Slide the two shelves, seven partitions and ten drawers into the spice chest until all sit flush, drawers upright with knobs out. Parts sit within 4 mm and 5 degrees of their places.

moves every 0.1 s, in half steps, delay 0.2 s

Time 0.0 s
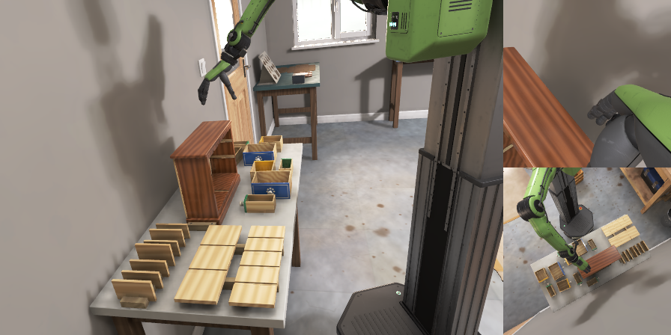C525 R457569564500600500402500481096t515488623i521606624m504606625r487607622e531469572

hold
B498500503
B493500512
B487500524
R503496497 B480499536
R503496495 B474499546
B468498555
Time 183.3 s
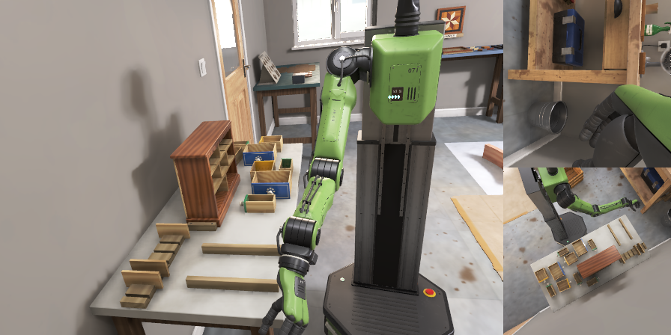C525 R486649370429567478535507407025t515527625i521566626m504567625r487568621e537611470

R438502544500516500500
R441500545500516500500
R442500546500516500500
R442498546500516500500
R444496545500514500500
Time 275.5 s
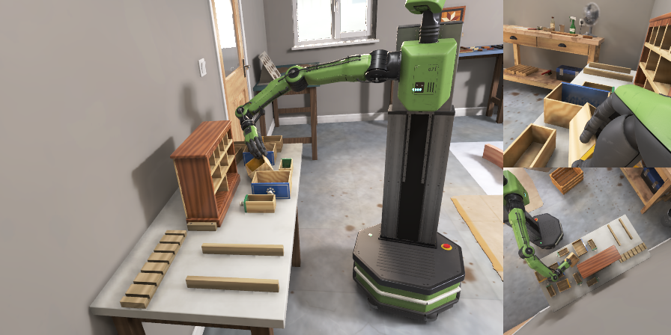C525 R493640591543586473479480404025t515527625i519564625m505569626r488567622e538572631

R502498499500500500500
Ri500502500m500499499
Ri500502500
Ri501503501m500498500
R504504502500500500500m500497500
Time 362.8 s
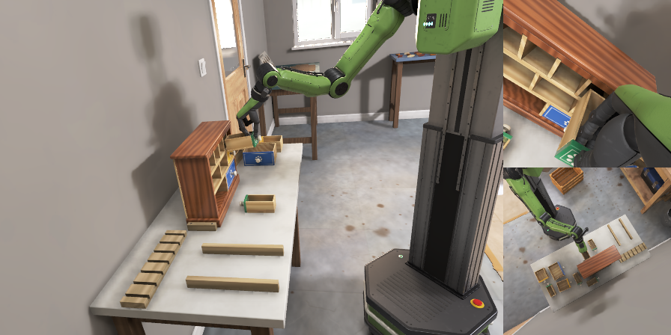C525 R485601544514599501404513525002t515535625i524552625m508553625r490541558e566568569

R509500498
hold
hold
hold
hold
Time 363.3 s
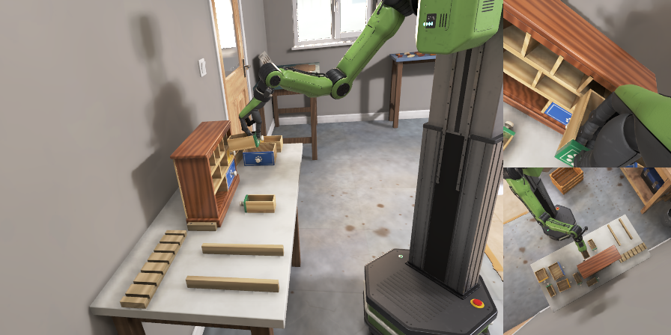C525 R487601543514599501404513525002t515535625i524552625m508553625r490541558e568569569

R500498500
hold
R502496499
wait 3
R497498500500498503500
R494498499499498506500
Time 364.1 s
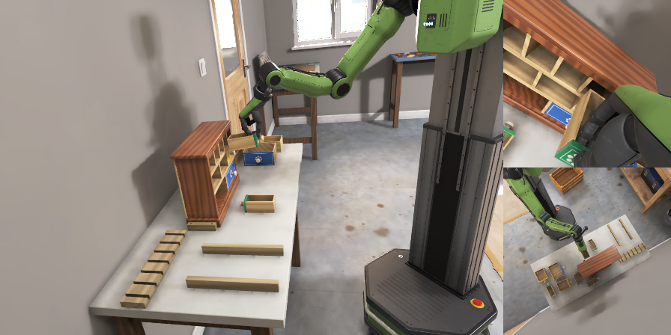C525 R487600543514599501404513525002t515535625i524552625m508553625r490541558e568569569

R493498501499498506500
R493496501499496506500
R496498501499498506500
hold
R500498500500500500500
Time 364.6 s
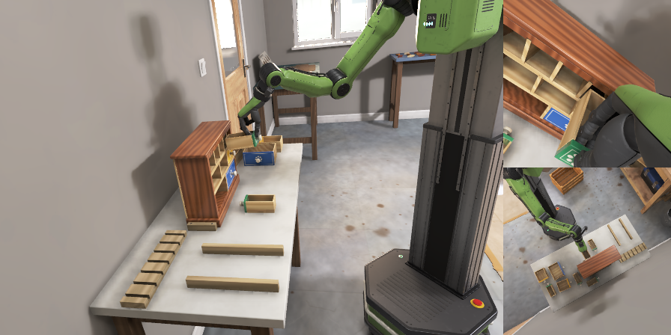C525 R485600543510600501403509523002t515535625i524552625m508553625r490541558e568569570

hold
hold
R497502500
R493504501
R492502499
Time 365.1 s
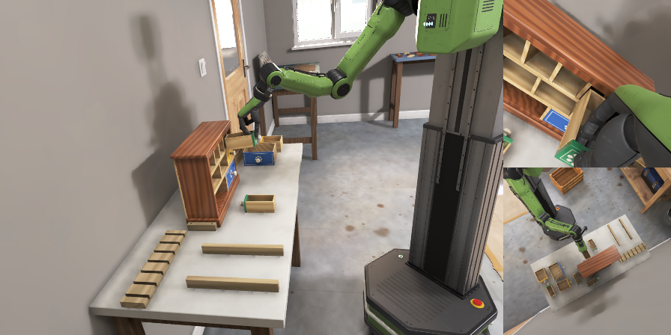C525 R485600543509600501403509523002t515535625i524552625m508553625r490541558e568569570

R493500498
R497498500
R500498503
R501496504501500502500
R501496504
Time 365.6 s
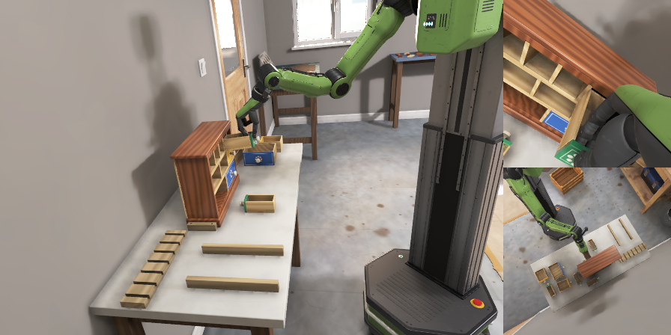C525 R483600543509600501403509523002t515535625i524552625m508553625r490541558e567568570

R498496501
R496494498
R495496497
R496498498
R497500500
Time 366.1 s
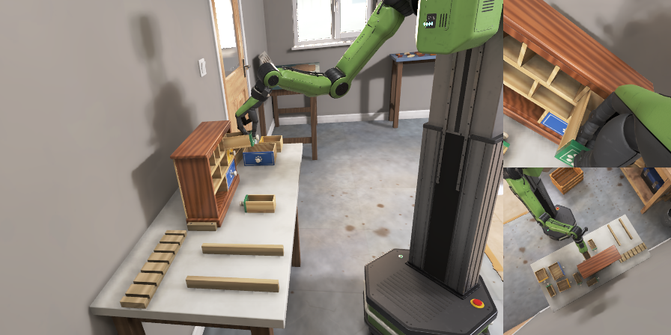C525 R483599543509600501403509523002t515535625i524552625m508553625r490541558e567568570

R497500503
hold
R500500503
R498502501
R497500500
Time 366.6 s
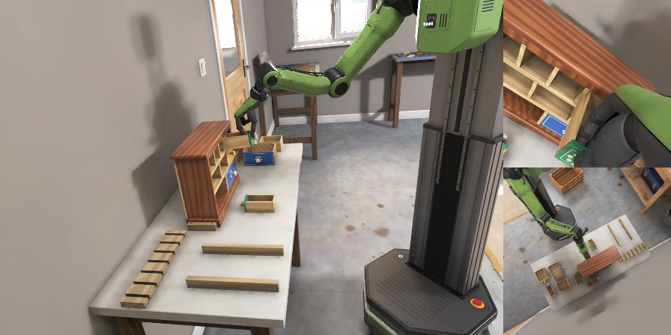C525 R482600544509600501403509523002t515535625i524552625m508553625r490541558e566567569

hold
R499498498
hold
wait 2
R498502501500500503500
R494506502498500504500
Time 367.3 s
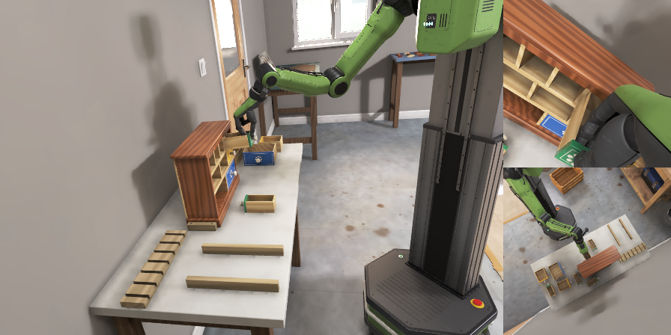C525 R481600544509600501403509523002t515535625i524552625m508553625r490541558e566567569

R493506503499500506500
R491506502499498506500
R491504502
R491504502500500503500
R494502499500500503500
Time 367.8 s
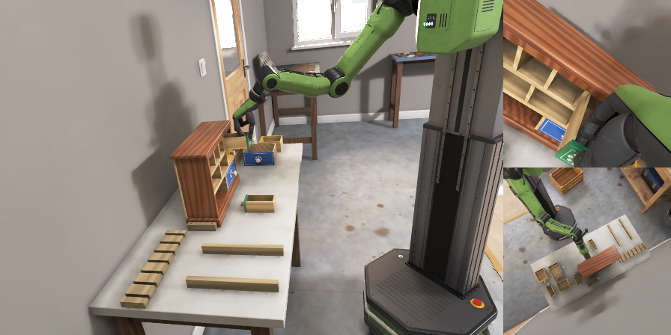C525 R479601544505600500403505522002t515535625i524552625m508553625r490541558e566568570

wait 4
R499500498500500500500
hold
R500500497
R502500499
hold
hold
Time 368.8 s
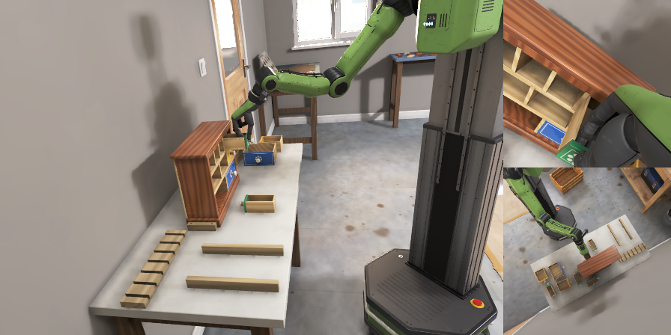C525 R478602544504600500402504522002t515535625i524552625m508553625r490541558e566567570

R491500502
R480500503501498502500
R477500503
R481500502
R488500502
hold
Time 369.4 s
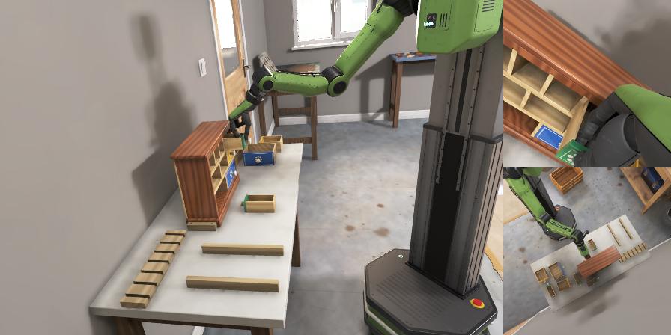C525 R475602545504600501402503521002t515535625i524552625m508553625r490541558e564566569

hold
hold
Rt502514496i499495498m499494497
Rt500501500i500500501m500499500
Rt500499500i500502500m500501500
Rt500498500i500503500m500503500
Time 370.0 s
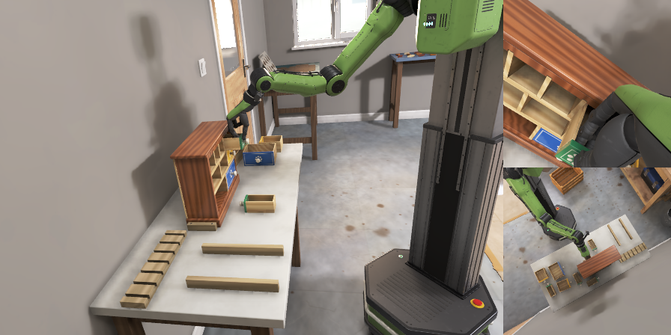C525 R474602545503600501402503521003t515535625i524553625m508553625r490541558e563565569

Rt500497499i500504499m500504499
R502496499t500493499i500508500m500509500r500500502
R502480499t500493499i500508500m499508500r500499505
R506466498t500497499r500499506
R527472496500500500500t500501500m499502500r500500505
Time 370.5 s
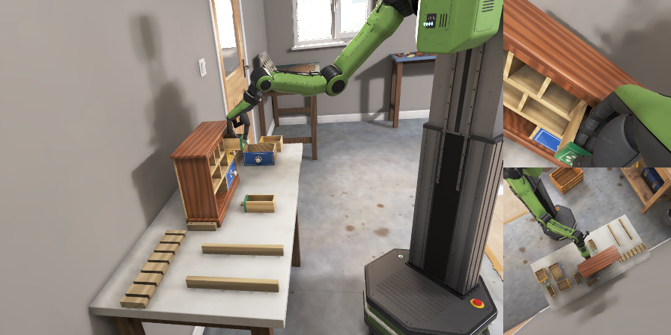C525 R474601545504600501402503521015t515529625i524559625m508560625r490541559e563565569

R551488493r500500504
R562496491t500502500m499500500
R564498490499500498500
R562502488i499501500
R557506488497498497500
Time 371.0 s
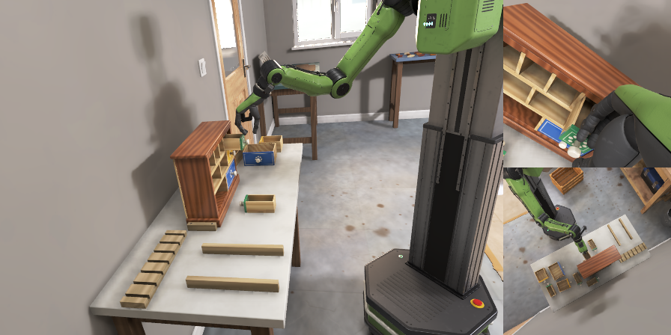C525 R485596543503600501402503521020t515529625i524563625m506564625r490540566e568569572

R543526486497498497500
R527548489496498498500
R517558489496496498500
R514556489496496498500
R512546493497498497500
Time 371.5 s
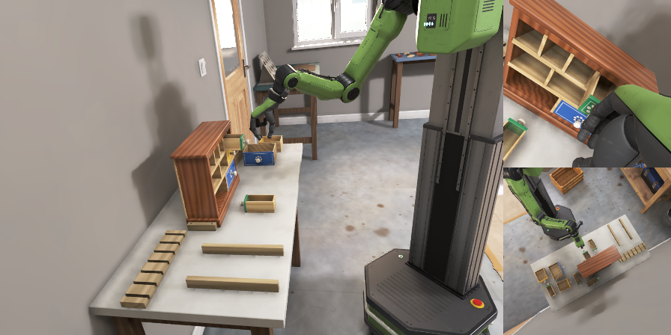C525 R496603541505600498402505519020t515530624i523564625m506564625r490540566e578575575

R506532495
R493516498
R478506502
R470500504
R468500505501502502500
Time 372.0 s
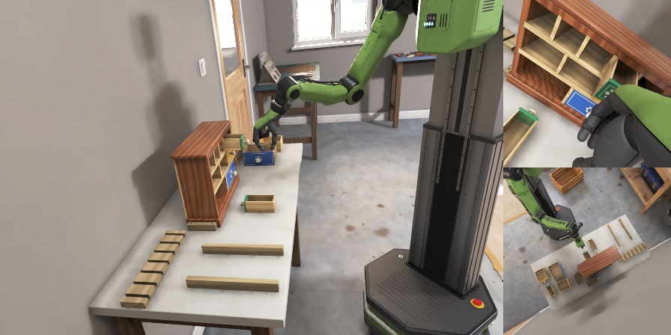C525 R497612539506600496402507518020t515530624i523564625m506564625r490540566e582577574

R469500507
R468498505
R468500505501500502500
R468500505
R471500505
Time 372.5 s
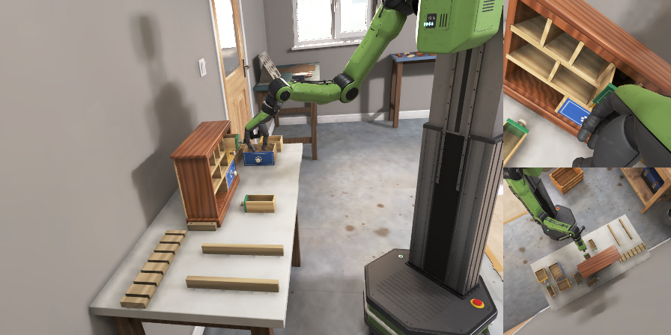C525 R488613540506600497402506519019t515530624i523564625m506563625r490540566e576574572

R471498505501500502500
R473498504
R475500504
hold
hold
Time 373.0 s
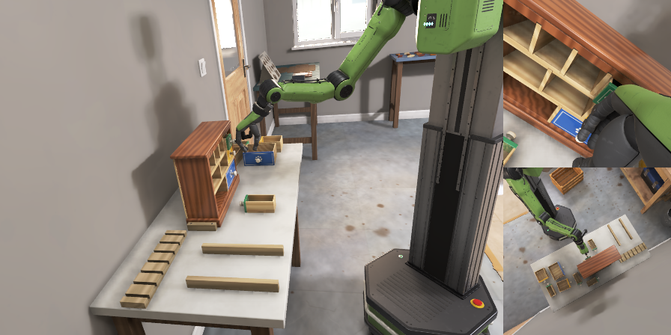C525 R481613542505600498402505519019t515530624i523564625m506564625r490540566e570571569

R500498500
hold
hold
R498500501
R496500501500502500500
hold
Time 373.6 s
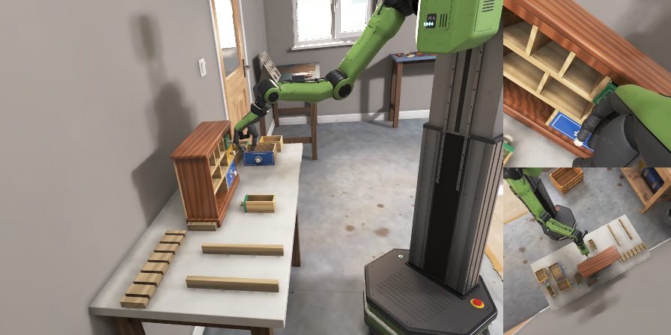C525 R479613542505600498402505519019t515530624i523564625m506564625r490540566e569570569

hold
R500500500
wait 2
R497500500
R494500499
hold
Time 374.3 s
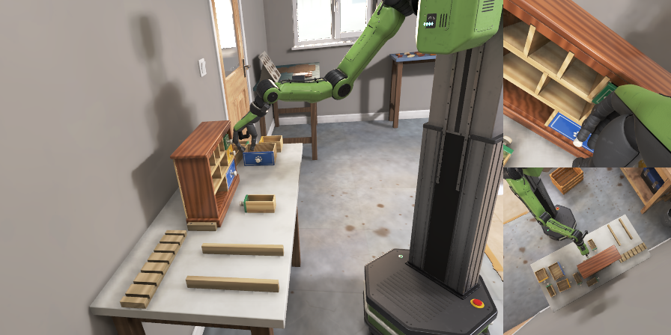C525 R479613542505600498402505520019t515530624i523564625m506564625r490540566e568569569

hold
hold
R500500500
R497500500500498500500
hold
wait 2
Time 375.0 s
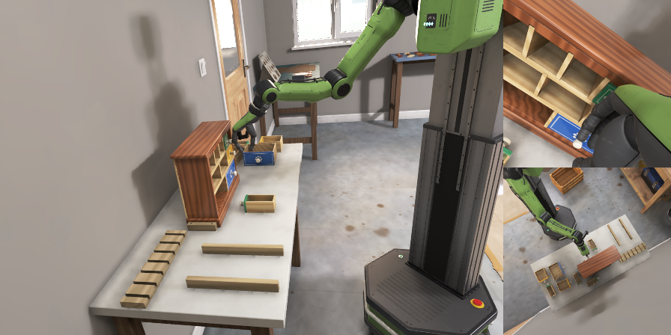C525 R478613542505600498402505519019t515530624i523564625m506564625r490540566e568569568

R498500501500500500500
R497500503
hold
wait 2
R497500500
R494500499
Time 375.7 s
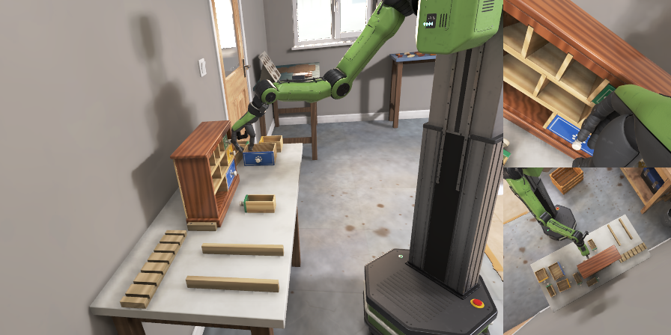C525 R477613543504600498402505519019t515530624i523564625m506564625r490540566e567568568

hold
hold
R526500494499500498500
R549500491m500501500
R555500492
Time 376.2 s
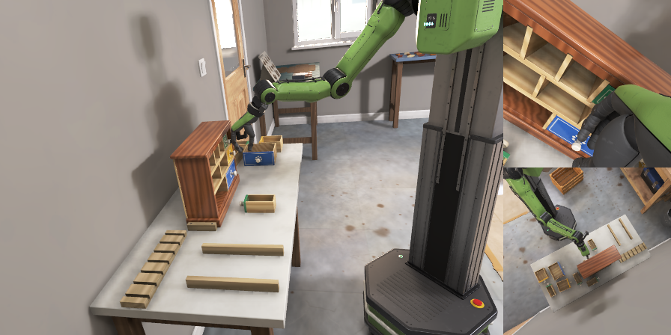C525 R477613543504600498402505519019t515530624i523564625m506563625r490540566e567568568

R546498494499500498500
R535502492
R525502493
R512500496
R504500499500500500500
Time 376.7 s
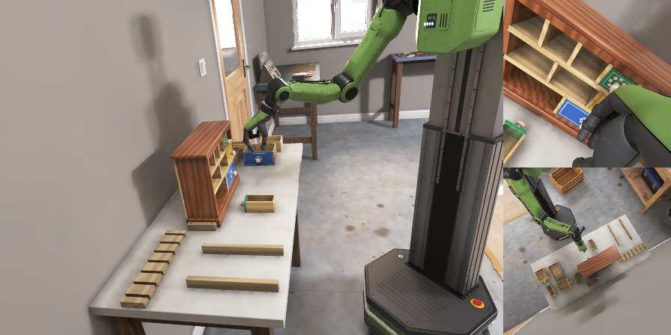C525 R489613541506600497402506519020t515530624i523564625m506564625r490540566e575574572

R502500499
hold
B499500499
B491500490
B476501473
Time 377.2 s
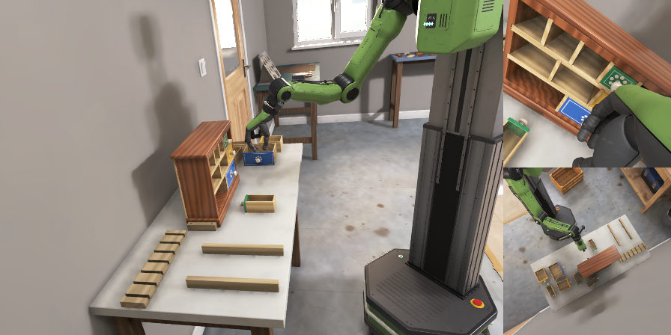C525 R490613540506600497402506519020t515530624i523564625m506564625r490540566e577574572

R505496506 B461502455
B451502444
R511494507 B449503442
B454502447
B465501461
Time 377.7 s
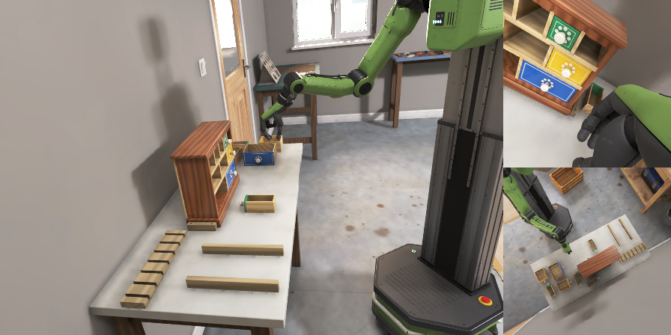C525 R508613572505600496406506532020t515530624i523564625m506564625r490540566e594574588

B481501479
B495500490
R492504496 B502500490
B503500478
R501500502 B503500464
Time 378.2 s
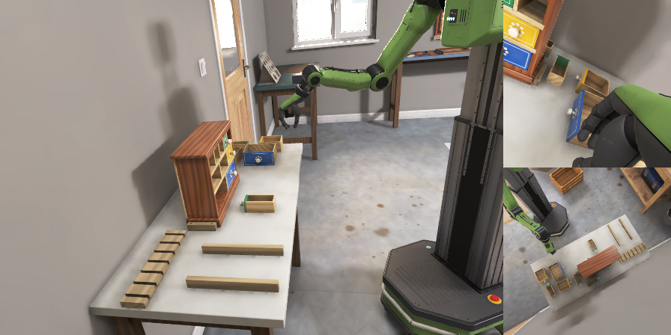C525 R524612593504600495409506542020t515530624i523564625m506564625r490540566e616574603

B503500453
R504498505 B504500443
B505500435
B505500430
R500500500 B506500426
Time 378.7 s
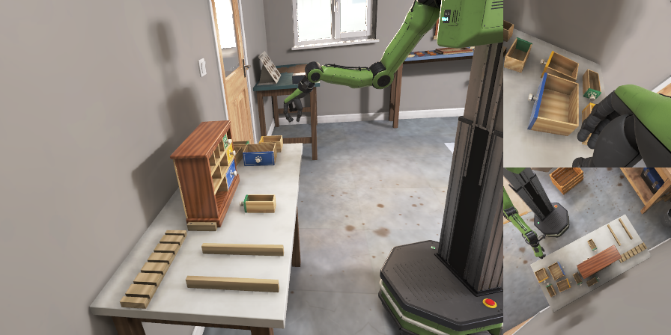C525 R532612619504600495418506556020t515530624i523564625m506564625r490540566e622574612

B506500423
B506500421
B506500423
B506500426
B505500431
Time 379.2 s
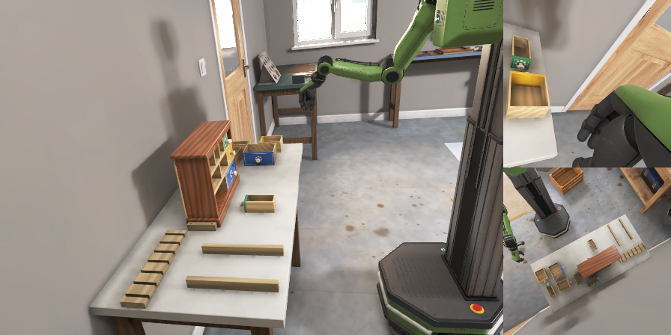C525 R555613658502600494437506577020t515530624i523564625m506564625r490540566e640574626

B504500439
B504500447
B503500457
R499500498 B503500469
B502500481
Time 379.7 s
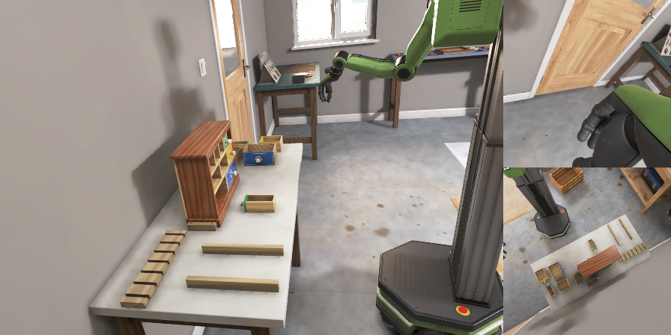C525 R580613683501600494455506589020t515530624i523564625m506564625r490540566e658574634

R497500500 B502500492
R497500500 B507500499
B518500501
B531500500
R493504503 B544500499
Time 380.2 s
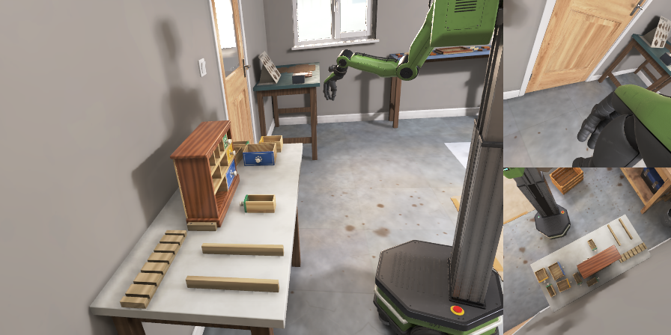C525 R586612690500600494461506592020t515530624i523564625m506564625r490540566e661574636

B553500499
B559500499
B563500499
B563500500
B560500500
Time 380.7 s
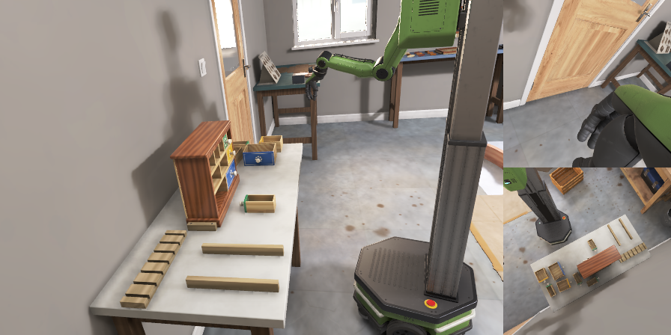C525 R562613702500600493461506592020t515530624i523564625m506564625r490540566e640574646

B554500500
B546500500
B535500500
B522500500
B510500500
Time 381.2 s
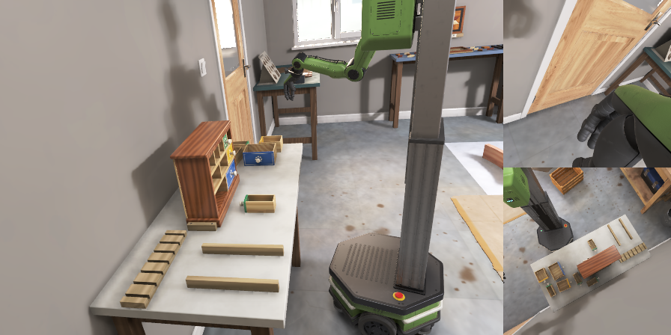C525 R535613715501600493461507592020t515530624i523564625m506564625r490540566e612574660

hold
hold
hold
hold
hold
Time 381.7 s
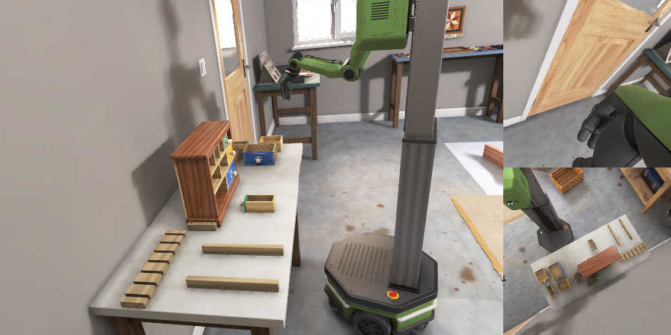C525 R533612716500600493461506592020t515530624i523564625m506564625r490540566e607574662

hold
hold
hold
R500506500e500506500
R500518500e500518500
